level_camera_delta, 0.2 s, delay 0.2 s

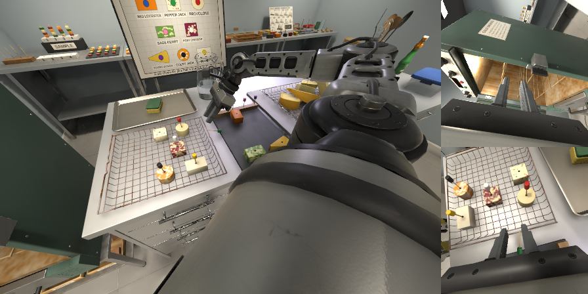R -47 339 464, -54 83 -15, -29 -2 96, 28. L -416 298 -39, -80 0 60, 0 100 0, 22. Base. Head -54 48. Camera 438, 0 74 67, 100 0 0

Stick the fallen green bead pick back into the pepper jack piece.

R543542511495524519500 B500500500
